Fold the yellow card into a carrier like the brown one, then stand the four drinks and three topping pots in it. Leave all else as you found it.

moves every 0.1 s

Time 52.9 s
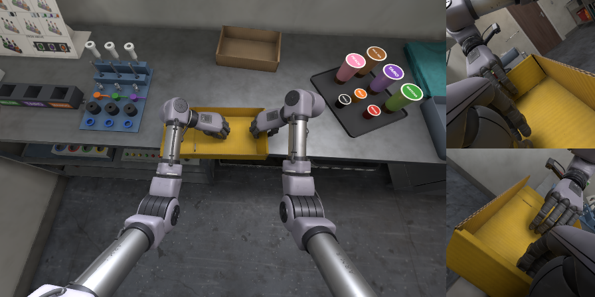C569 R538676332499600500400499502022t515529623i522565624m505567624r487567622l467568610e551637256 L497679332535594500406535503003t516460624i521441625m505441626r488441622l469440609e456640255 E503569

R500511495t501514496m500497500r500497500
Rt501515496m500496499r500497500l501498500 Lt499537503
R500510494499500499500t501513497r500497499l500498500 Lt499536503
Rt501508498i500496499m500498500
Rt501504500i500498500m500500501r500498499
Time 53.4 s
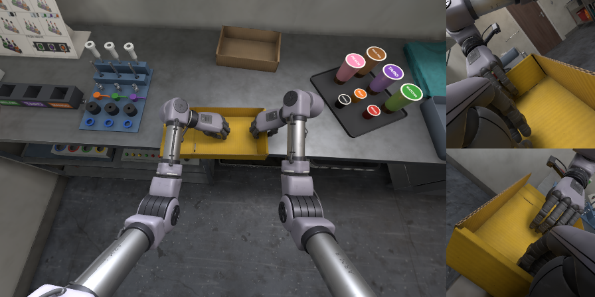C569 R538677332500600501400500502021t515529623i522565624m505566624r488565621l468564610e550637256 L497679332535594500406535503004t516460622i521441625m505441626r488441622l469440609e456640255 E503569

Rt501510497i500495499m500498500
R501510494t502523492i499489497m500495499r500498499
R502510494t502524491
R502510494t503525491i499487496m500493498l500499500 Lt500537505
R503511494t503526491i499486496
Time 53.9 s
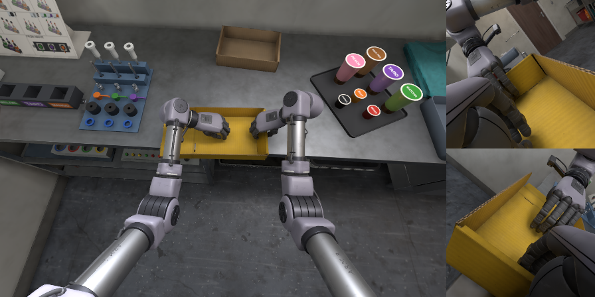C569 R538677332500600501400500501021t515530623i522565624m505566624r488565621l468564610e551637256 L497679332535594500406535503004t516460622i521441625m505441626r488441622l469440609e456640255 E503569

Rt503526490m500492498
R503511494499500500500t503527490i499485496 Lt499538504
R503510494499500501500t503527489 Lt499538503
R504510494499500502500t503528488i499484495 Lt499539503
R504510494499501505500t503529488r500497500 Lt499538502
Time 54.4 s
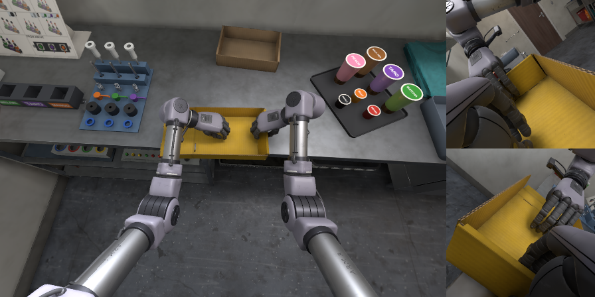C569 R539677332496600501400496501019t515532623i522566625m505566625r488566621l469563610e552637256 L497679332535594500406535503004t516460624i521441625m505441626r488441622l469440609e456640255 E503569

R505509494499501507500t504529487i499483494m500491497 Lt499537503
R506507494499500509500t504530487i499482494 Lt499536503
R506507494499500510500 Lt500535504
R506506494499500510500t504529487i498481493m500490496r500495499l500498499
R506505494500501509500 Lt500535504
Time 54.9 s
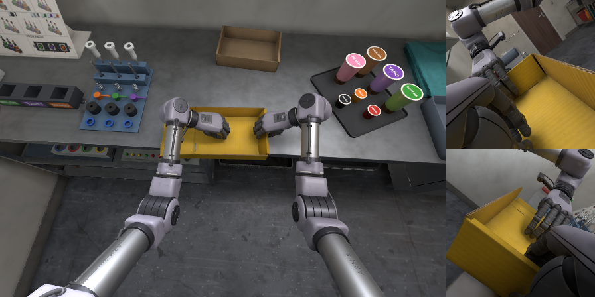C569 R540678332480598501402480501015t515536621i522566625m505566625r488566622l468565610e560637256 L497679332535594500406535503004t516460623i521441625m505441626r488441622l469440609e456640255 E503569

R505503495500501509500t504526488i498480493m500489496r501493498l501495499
R505502495499501507500 Lt500534504
R503501495499500506500t504524489i498481494m500489497r500494498
R502500495t504523489l500495499
Rt504524489i499484494m500492498r500498500l500495499 Lt500533504
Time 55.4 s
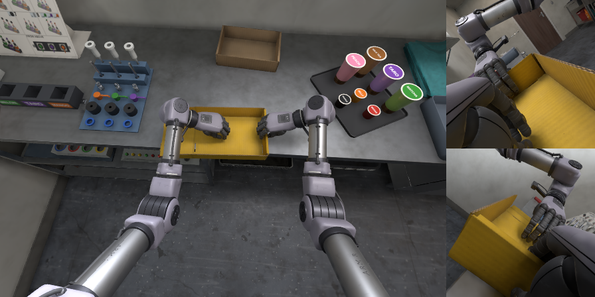C569 R541678332471596500404471501004t515541620i522559624m505560624r488561620l469563609e564636255 L497679332535594500406535503003t516460623i521441625m505441626r488441622l469440609e456640255 E503569

R501501496500501501500t505525489i499483494m500491497l500495499
Rt505525488i499483493r500498500l500495499
R501501496r500497499l500495499
R500502496500500499500 Lt500534504
R499503496500500493500
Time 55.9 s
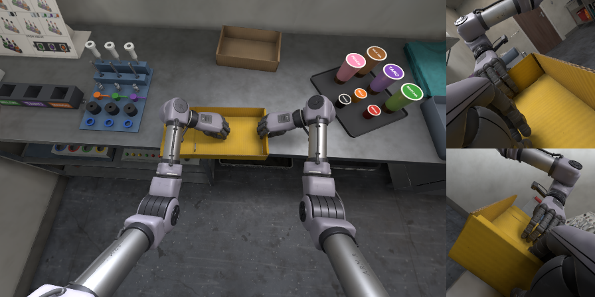C569 R541678332473596500404473500003t515541621i522559625m505559624r488561621l469563609e564636256 L497679332535594500406535503003t516459622i521441625m505441626r488441622l469440609e456640255 E503569

R497504496500501488500
R496505496500501486500 Lt500534504
R496506496499501485500 Lt500535505
R495508496499501485500
R496509496499501487500t505526487m500491496l499498500 Lt500535505
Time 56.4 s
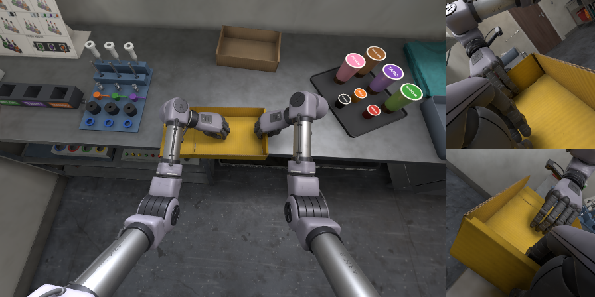C569 R541678332498600501400498501003t515540621i521558624m505559624r488560620l469560609e554637256 L497679332535594500406535503004t516460622i521441625m505441626r488441622l469440609e456640255 E503569

R497508495499500492500l499499500 Lt500536504
Rl499499500
Rt504528485m500492497
Lt499537504
R499508496500500501500t503518492i499490496m500495498r500499500
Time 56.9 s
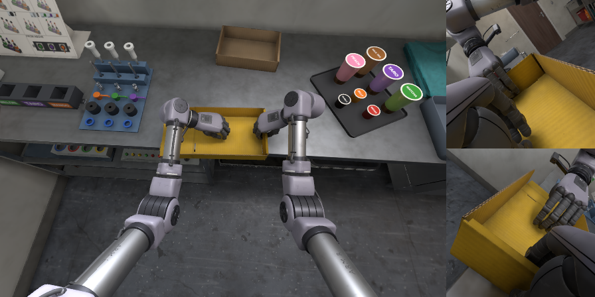C569 R541678332502600500400502501003t515540622i521558624m505558624r488559620l469559609e551637256 L497679331535594500406535503004t516461622i521441625m505441626r488441622l469440609e456640255 E503569

R499507496500500504500t501503499i500498500m500499500r500499500
R499506496500500506500t500499500i500501500m500501500r500501500l500501500
R499505496499501507500 Lt500536505
R498499495499500507500t500500499i500501500m500501500r500502500l500502500
R498485496500500505500i500501500m500501500r500502500l500502500
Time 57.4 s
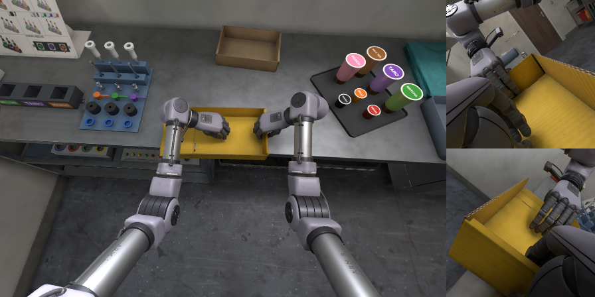C569 R540677332492600500400492501010t514535622i522559624m505560624r488561620l469561609e555637256 L497679331535594500406535503004t516460623i521441625m505441626r488441622l469440609e456640255 E503569

R499474496500500503500t501499499i500504500m500504500r500504500l499504500
R500468497500500503500t501493501i501508501m500508501r499508501l498508500
R504472498t501490502i501508501l498508501 Lt500537503
R513478500t500490502m500505501 Lt500538503
R518489500499500501500t500495501i500503500m500503501
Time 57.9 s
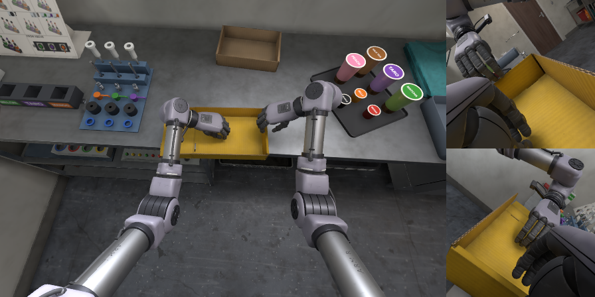C569 R542664332489599501401489501027t515525624i522568625m505568625r487569621l467570610e559635257 L497679332535594500406535503004t516460623i521441625m505441626r488441622l469440609e457640255 E503569

R513501499
R504509497
R499513496t500501500
R499512496
R500511496
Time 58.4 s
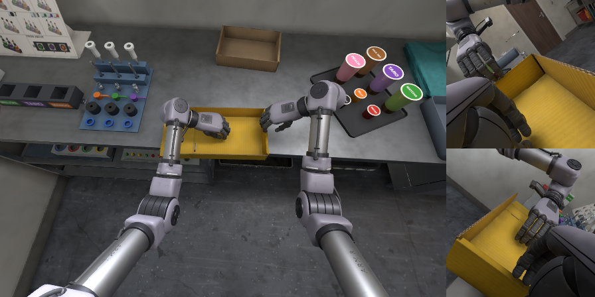C569 R545664333487599501401487501029t515524624i522569625m505568623r487569621l467570610e561635258 L497679332535594500406535503004t516461623i521441625m505441626r488441622l469440609e456640255 E503569

hold
Ri500501501m500503503
Lt500538504
R501507495t500502501i500499501m500502503r500498500l501497500 L500511490t500543502i500495500m500496500r500495500l499495500
R500499495t500505500i500496500m500498502r500495500l501494500 L508492489t501546501i501492500m500492500r499492500l498493500
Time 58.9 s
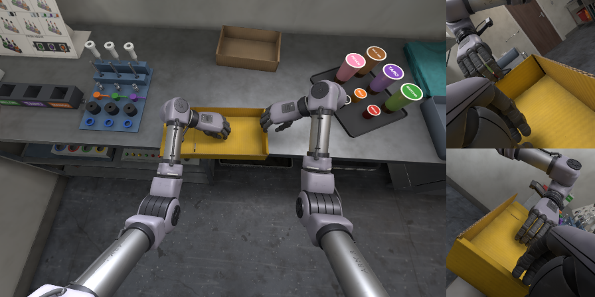C569 R545664333487599501401487501029t515525625i522569626m505569624r487568621l467568610e562634258 L498678331535594500406535503013t515467624i522439625m505439626r488439622l469438609e457640255 E503569

R495491495499501500500t500508500i499492500m500494502r501491500 L508473490t502547499i501489500m500489499r499490500l498490500
R482486496500501503500t500505500i500498500m500490501r500496500l501494500 L494460495t503537497i501489500m500489500r499490500l498490500
R470486499501501506500t500504500i500501500m500495500r500496500l501495500 L480455506500498499500t500501499i501489500m500489500r499489500l498489500
R461493500500501508500t500504500m500496500r500497500 L470462517501495497500t498484501i501489500m500489500r499488500l498489500
R457499498500501509500t500506498i499493499m500498499 L468476525501491495500t497484501i501489500m500489500r499488500l498492500
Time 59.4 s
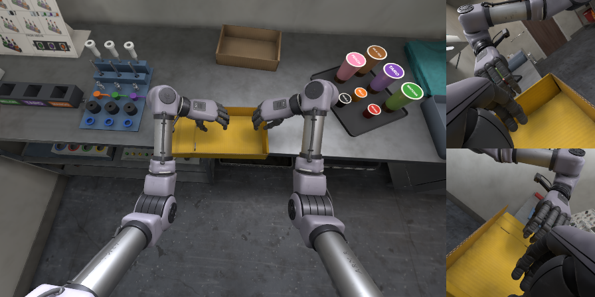C569 R532659332479598501402479503015t515534624i522566626m505560626r488560621l469560610e557635258 L492659334536593501407536498060t516497624i523422625m505422625r486421622l465421610e454639257 E503569

R457502497500502509500t499500500i500498500r500500501 L467488533501487493500t498490500l499495500
R460505498500502509500t500501500i500496500r500499500 L467496539501485492500l499496500
R465513498500501508500t500499500i500499500 L468499541502484492500
R473524498500500506500t502515495i499491497m500496498 L468500542503483492500
R486534499t500500501i500498500m500500501 L469500541503483492500
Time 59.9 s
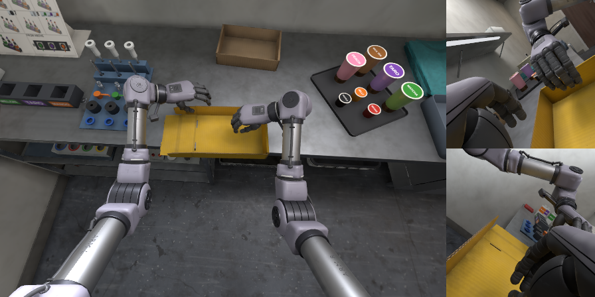C569 R514665331466594501406466504001t516541622i521557624m505557624r488559621l469560610e546638254 L475657354546587515416549475060t515491624i524416625m505416625r486415622l464416609e438635264 E503569

R495540500t500504499i500497499m500499500 L468500542502483492500
R496537500t499492502i500504501m500502501 L469500541502484492500
R496531500501501500500t499496501i500501501 L473500536502486493500
R498521500i500501501 L485501520502492496500
R503516500
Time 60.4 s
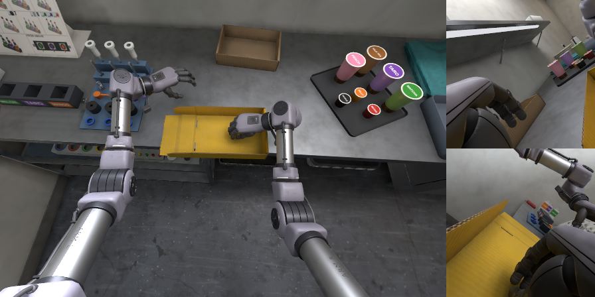C569 R513679331466594502406466505001t517543622i522559625m505558625r488559621l469560610e546639252 L463656371552581528429559460060t515491624i524416625m505416625r486415622l464416609e429627270 E503569

R503517498t498493502
R501517497t497488504
Rt496483505
Rt497491504i500496499m500498500
Rt498498501i499492497m500496499
Rt499505498i499489496m500494498
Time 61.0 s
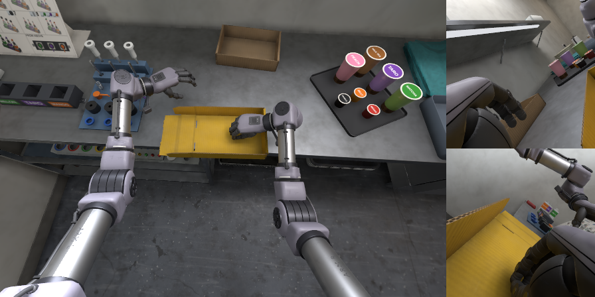C569 R514680332465594503406465504000t518548619i522559625m505559625r488559621l469560610e547639253 L464656371551581528429558460060t515491624i524416625m505416625r486415622l464416609e429627270 E503569

Ri499489496
Rt500506498
Rt500505498 L499500497
Rt500504499
Rt500502500i499492498
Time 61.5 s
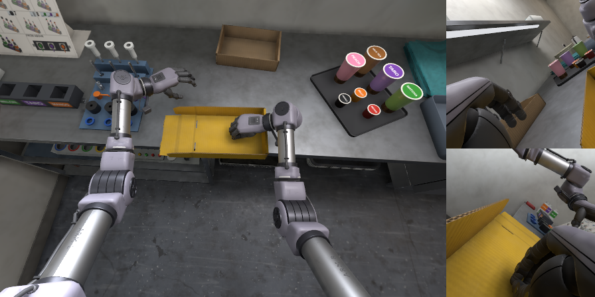C569 R514680332464593503407464504000t517549619i521557624m505556623r488559621l469560610e547639253 L463656370551581528429558460060t515491624i524416625m505416625r486415622l464416609e429628270 E503569

Rt500501500i499493498m500498500
Rt500499500i499494498
Rt499496502i500495499 L500502499
Rt499496502i500496499m500499500 L499514498
Rt500498501i500495498m500498500 L499530497
L496533489500501500500
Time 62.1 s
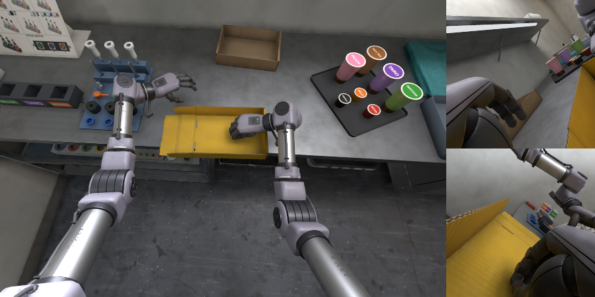C569 R514680332464593503407464504000t517549619i521557624m505557623r488559621l469560610e547639253 L463664370551581528429558460060t515491624i524416625m505416625r486415622l464416609e429627270 E503569

Ri500495499 L494524480500503500500
Rt500500501i499493498 L495514471500505501500
Rt500504499i499491498m500496500 L500505467500507501500
L507500466500509500500
Rt500502500i499492498m500497500 L513500467499510500500t501500500
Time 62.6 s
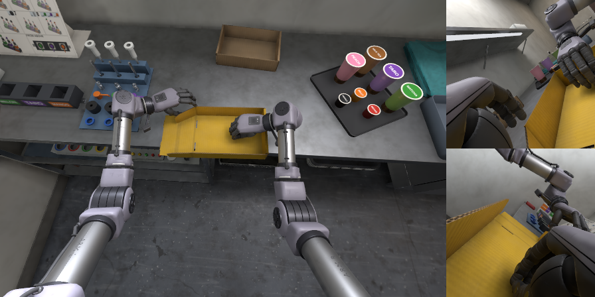C569 R514680332464593503407464504000t516549619i521557625m505556624r488559621l469560610e547639253 L464668355554581522425558469059t514490624i524416625m505416625r486415622l464416609e426635260 E503569

Rt500499501i500494498m500498500 L520500472499510500500
Rt500496502i500496499m500499500 L527500476499510499500
Rt499493502i500498499m500500501 L531500485500508499500
Rt499491503i500498500 L533500492500506500500
Ri500499500 L535500501500504500500
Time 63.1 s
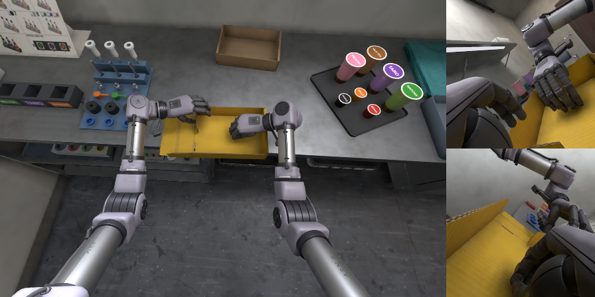C569 R514680332464593503407464504000t516549619i521557625m505556624r488559621l469560610e547639253 L479668347556581515421558480060t515491624i524416625m505416625r486415622l464416609e434639257 E503569

Rt499494503i500497500m500500501 L532501510t502500500
Rt500497502i500496499m500499500 L528501518
L524501523t501499501
Rt500495502i500497499 L516501517
Rt499494503m500499501 L506500507
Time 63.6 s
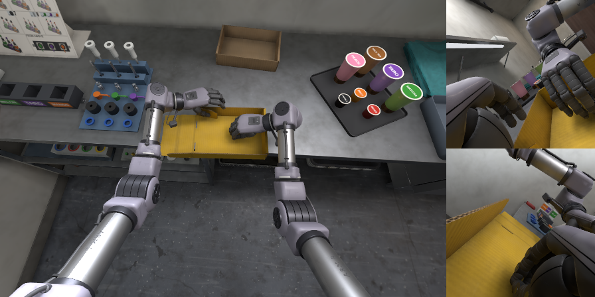C569 R514680332464593502407464504000t516549619i521557625m505557624r488559621l469560610e547639253 L491668356557581514421558481061t516492625i524416625m505416625r486415622l464416609e444632267 E503569

Rt499493503 Lt499498500
Rt499494503
hold
Lt499499499
Rt499493503i500497500m500500501 L495501495
Rt499492503 L485500484t498500499
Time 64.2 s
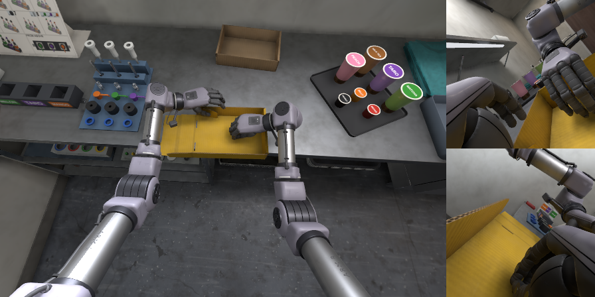C569 R514680332464593503407464504000t516549619i521557625m505557624r488559621l469560610e547639253 L490668355557581514421558481059t516490624i524416625m505416625r486415622l464416609e444632267 E503569

L473499477
Rt499491503i500498499 L464496478499499500500
Rt499490504i500499500 L459492482499498500500t500501500
Rm500501501 L460489480500500500500
Rt499492504i500498500m500500501 L466487472500503500500
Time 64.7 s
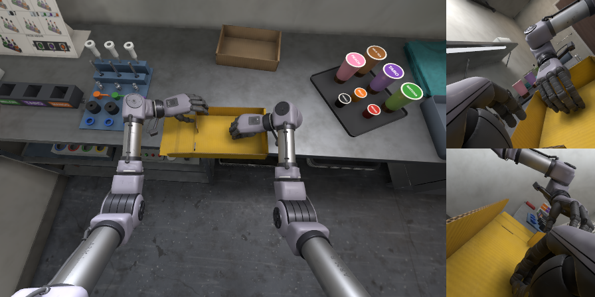C569 R514680332464593503407464504000t516549619i521557625m505557624r488559621l469560610e547639253 L473664345556582515421558479059t514490624i524416625m505416625r486415622l464416609e431640256 E503569

Rt499493503i500498499 L474485462500506500500
Rt499492503 L481485455499508499500
Rt499490504i500499500 L485485452499509499500
Rt499491504i500498500 L487486453499509500500
Rt499494503i500497499 L489488451500508500500
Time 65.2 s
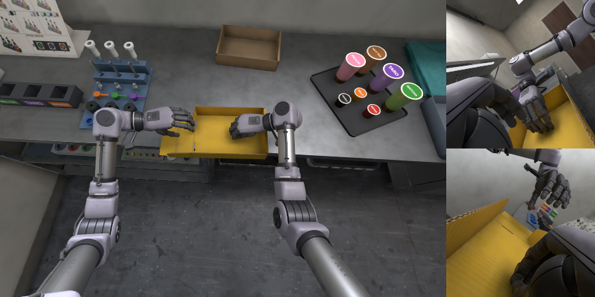C569 R514680332464593503407464504000t516549620i521557625m505557624r488559621l469560610e547639253 L464656324557582508419558489060t515491624i524416625m505416625r486415622l464416609e415644241 E503569

Rt499493503 L491495450499507499500
Rt499492503 L497507454499504499500
L501520464
Rt499493503 L501531480
Rt499495502i500496499m500499500 L499532499
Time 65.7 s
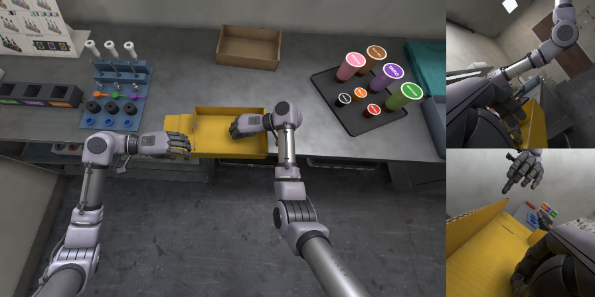C569 R514680332464593503407464504000t516549619i521558625m505557624r488559621l469560610e547639253 L462662304558581504419558494060t515491624i524416625m505416625r486415622l464416609e406645224 E503569

Ri500495499 L497523515
Rt500496502m500498500 L497512526
Rt500497502 L500504531
L507501531
L515499528t500500501
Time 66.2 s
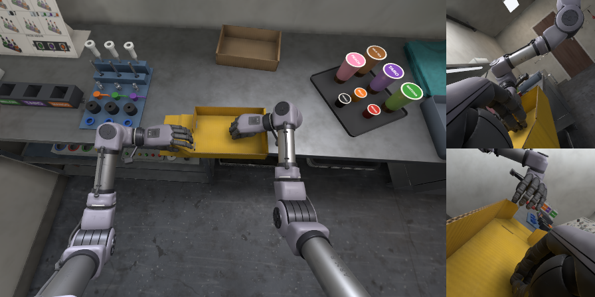C569 R514680332464593503407464504000t516549619i521558625m505557624r488559621l469560610e547639253 L463668316559581504419559494060t515491624i524416625m505416625r486415622l464416609e415646236 E503569

Rt499495502 L521499523
Rt499494502i500496499m500499500 L525499517
L529500511
Rt499493503i500497499 L531500503t499499500
Rt499495502i500496499 L532500496
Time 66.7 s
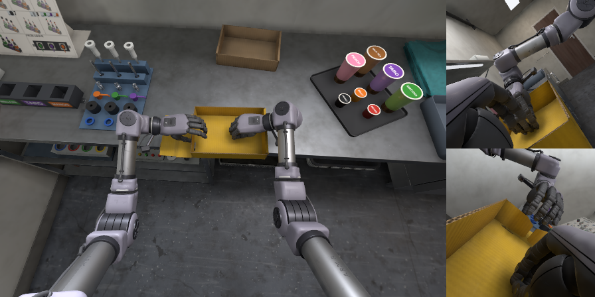C569 R514680332464593503407464504000t516549619i521557625m505557624r488559621l469560610e547639253 L474668325558581504419558494061t516492625i524416625m505416625r486415622l464416609e429646245 E503569

Rt500498501i500495498m500498500 L531501488
Rt500499501i500494498 L527501481
Rt500500501 L523502475t499498499
Rt500502500i499492498m500497500 L517501476t500498499
L509501485
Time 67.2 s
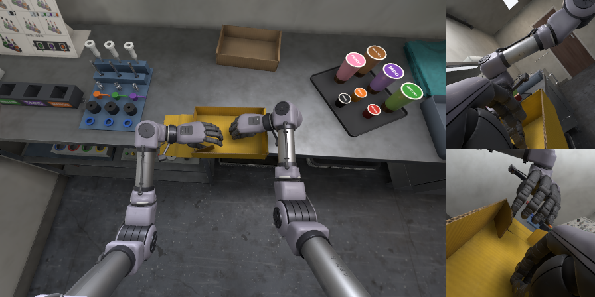C569 R514680332464593503407464504000t516549619i521558625m505557624r488559621l469560610e547639253 L489668317558581504419558494060t514491624i524416625m505416625r486415622l464416609e441650236 E503569

Rt500500501i499493498m500497500 L502501494
Rt500498501i500494498m500498500
Rt500495502i500496499m500499500 L495501503t501500500
Rt499493503i500497500 L486500514
Rt499492503 L474498523t501500501
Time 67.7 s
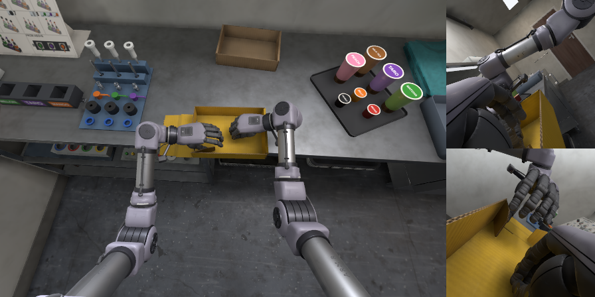C569 R514680332464593503407464504000t516549619i521557625m505557624r488559621l469560610e547639253 L489668317558581504419558494059t514490624i524416625m505416625r486415622l464416609e439650238 E503569

Ri500498499m500500501 L465495521
Rt499491504 L459493512t501501500
Rt499490504i500499500 L454493503
Rt499491504i500498500 L450494496t500501500
Rt499494502i500496499m500499500 L448495490500500499500
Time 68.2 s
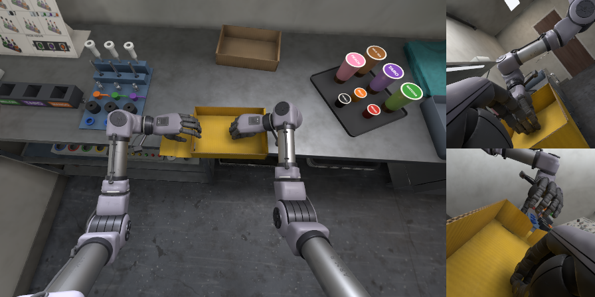C569 R514680332464593503407464504000t516549620i521558625m505557624r488559621l469560610e547639253 L467664324558581504419558494060t515491624i524416625m505416625r486415622l464416609e420644243 E503569

L448496486
Rt499493503i500497499 L447497484500501499500
L448497485500501499500
Rt500498501i500494498m500498500 L447497485499500498500
Rt500498501 L455497486
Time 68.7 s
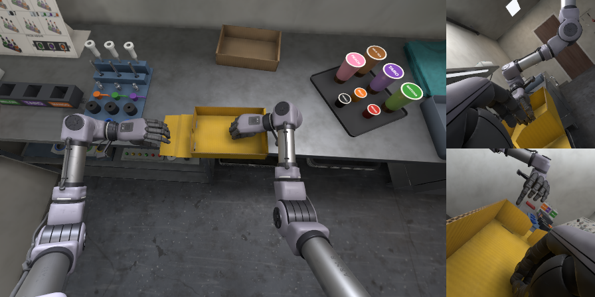C569 R514680332464593503407464504000t516549619i521558625m505557624r488559621l469560610e547639253 L440662317560580504420560495060t515491625i524416625m505416625r486415622l464416609e396636237 E503569

L474499492
Rt500500501
Rt500501500i499493498m500498500 L501501499
hold
Rt500499501i499493498 L500507498500500500500
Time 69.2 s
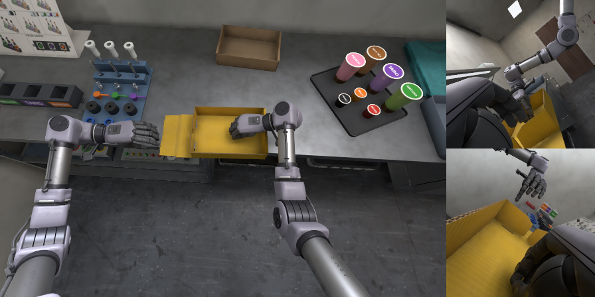C569 R514680332464593503407464504000t516549619i521558625m505557624r488559621l469560610e547639253 L434662315561579504421561494060t515491625i524416625m505416625r486415622l464416609e392633235 E503569

L501525497500500498500
Rt500498501i500495498 L503539497500500497500
Rt500497502i500495499 L506543497500499497500
Rt500496502m500498500 L510535498500499498500
Rt500497502 L518521498
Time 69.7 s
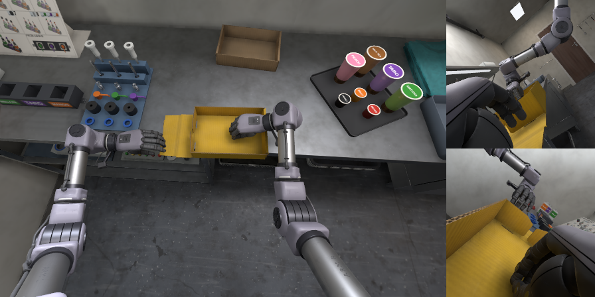C569 R514680332464593503407464504000t516549619i521558625m505557624r488559621l469560610e547639253 L436678314564577504424564494060t515491625i524416625m505416625r486415622l464416609e399638237 E503569

Rt500496502 L524504500
Rt500495502i500496499m500499500 L525488500
Rt499493502i500497499 L522477501
Rt499492503m500500501 L518468504500500501500t500499500
Rt499493503 L516463508
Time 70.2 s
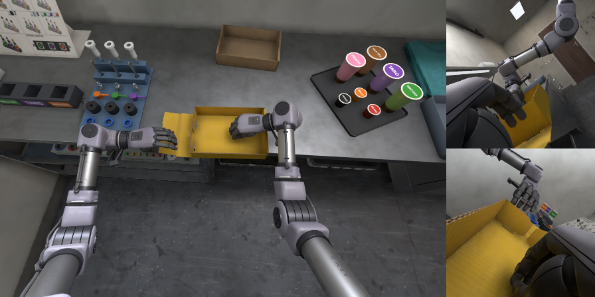C569 R514680332464593503407464504000t516549619i521557624m505557624r488559621l469560610e547639253 L448671316563577504423564494062t515493624i524416625m505416625r486415622l464416609e404641236 E503569

Rt500496502i500496499m500499500 L517463513500500502500t500497500
Rt500500501i499493498m500498500 L521466517500500502500t500496500
L524471520500500503500
L528475521500500503500t499496500
Rt500498501i500494498 L532479521500500503500t499496500
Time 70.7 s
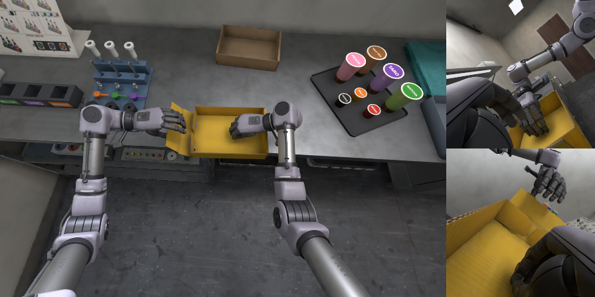C569 R514680332464593503407464504000t516550619i521557625m505557624r488559621l469560610e547639253 L459655325560580504420560494062t516493624i524416625m505416625r486415622l464416609e411640245 E503569

Rt500497501m500498500 L535483518500500503500t499495500
Rt500495502i500496499m500499500 L538486516500500503500
L533490512
Rt500497502i500495499 L518496506500500501500
L505499501
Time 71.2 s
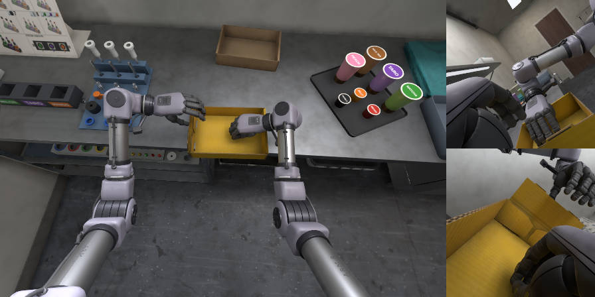C569 R514680332464593503407464504000t516549619i521557625m505557624r488559621l469560610e547639253 L474648333557582504418557494059t515490624i524416625m505416625r486415622l464416609e428640254 E503569

hold
hold
L479501500500500498500t500499500i500503500m500503500r500503500l500502500
Rt500495502i500496499 L458501501500500497500t501500500i500505500m500505500r500505500l501504500
Rt500494503 L445504501t500501500m500505500l501504500
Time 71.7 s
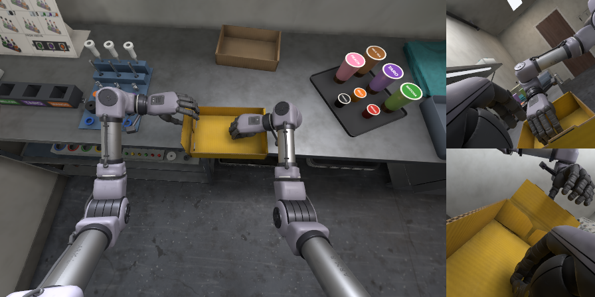C569 R514680332464593503407464504000t516549619i521558625m505557624r488559621l469560610e547639253 L466648333558581504419558494056t515490624i524419625m505419625r486418622l465418610e420638254 E503569

Rt499493503i500496499 L447507501t500492500m500501500r500505500l501504500
Rm500499501 L448511501500500503500t500490500i500501500
L446514500500500506500t501488499i500504500m500501500r500501500l500501500
L447516499499500507500t501490498i500506499m500504499
Ri500497499 L449520499499500506500t500504500i500500501m500502500
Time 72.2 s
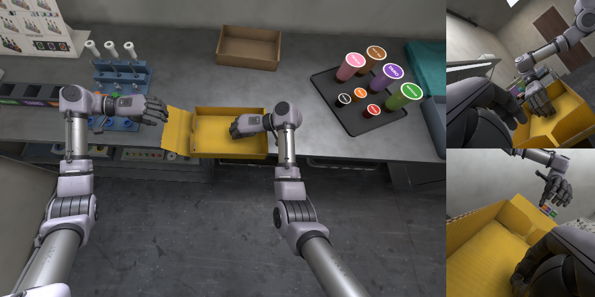C569 R514680332464593503407464504000t516549619i521558625m505557624r488559621l469560610e547639253 L439654334554584504416554494040t516478624i523424625m505422625r486422622l465422609e404631254 E503569

Rt499492503 L463531500499500506500i500498500
L478540499499500505500t499507501
L491531498i500499500
Rt499493503 L497513498500501502500
Rt500494502i500496499
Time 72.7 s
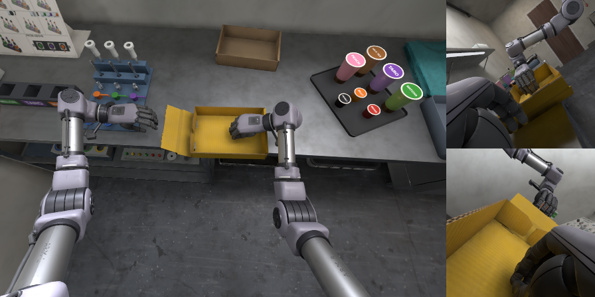C569 R514680332464593503407464504000t516549619i521558625m505557624r488559621l469560610e547639253 L428667334549587503413549493048t515484624i523422626m505422625r486422622l465421609e404628258 E503569

Rt500495502m500499500
L502501499
Rt500498501i500495498m500498500 L515501499
Rt500500501i499493498 L528499499
Rt500501500 L535493499
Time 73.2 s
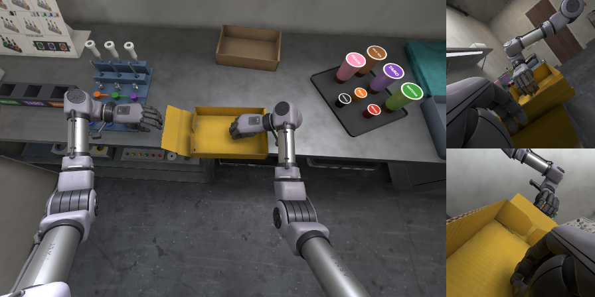C569 R514680332464593503407464504000t516549619i521558624m505557624r488559621l469560610e547639253 L434667334548588503412548494048t515485624i523422626m505422625r486422622l465421609e407630257 E503569

Rt500502500i499492498m500497500 L533486499
Rt500501500 L535485498m500495501
Rt500499501i500495499m500499501 L538486497m500494502
Rt500497502i500496499m500500501 L538489497m500495502
Rt500495502i500497499 L538493497
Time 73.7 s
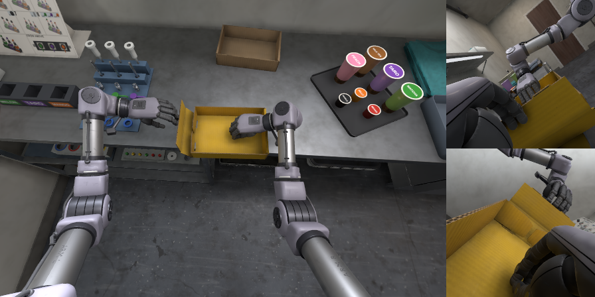C569 R513680332464593503407464504000t516549619i521557625m505556624r488559621l469560610e547639253 L451658334548587504413549494049t515485624i523422626m505419626r486422622l465421609e414635255 E503569

Rt500493503i500498500m500501501 L536496497
Rt500491504i500499500 L534497498
L529503498
L524508498500501501500m500499500
Rt499490504 L520513498500502502500
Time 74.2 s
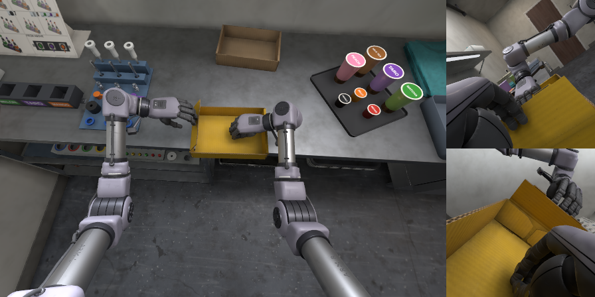C569 R514680332464593503407464504000t516549620i521557625m505557624r488559621l469560610e547639253 L467658334548588503412548494048t515485624i523424625m505420626r486422622l465421609e426639255 E503569

Rt499489504i500499500m500501501 L519516499500503504500i500498500m500500499
Rt499488504 L515516499500503508500i500497500m500500499
L511515499499502511500
L507515498499501511500i500496500m500501500
Rt499490504 L505516498500501510500i500496500
